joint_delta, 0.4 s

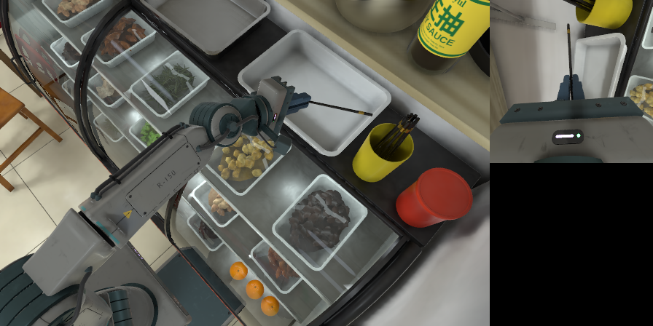R joints 25 5 30 93 -40 24 -61, 676 -15 226, 88 -16 -45, -47 -15 -87, 5. Torso joints 560. Camera 333 -207 790, 26 29 -92, 72 -70 -1

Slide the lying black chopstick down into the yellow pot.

R504468467489589522744495
